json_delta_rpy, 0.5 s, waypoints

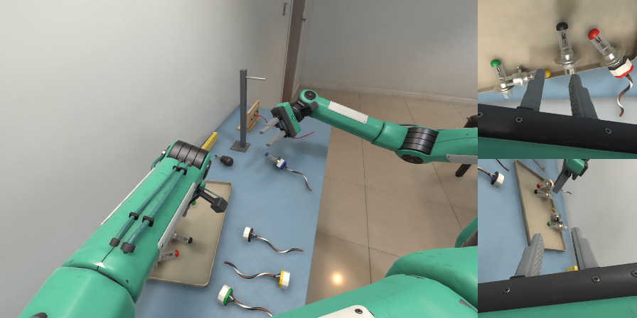R 622 196 970, -33 91 -25, 38 36 85, 36. L 494 522 888, 23 22 -95, -53 84 7, 31. Camera 102 514 1353, 73 -30 -62, -39 -92 -1

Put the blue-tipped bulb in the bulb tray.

{"right": {"position": {"x": 0.0, "y": -0.4, "z": -0.1}, "rotation": {"roll": 0.1, "pitch": -0.1, "yaw": -0.1}}, "left": {"position": {"x": 28.0, "y": -0.4, "z": 1.0}, "rotation": {"roll": 7.3, "pitch": 2.8, "yaw": -34.2}}}
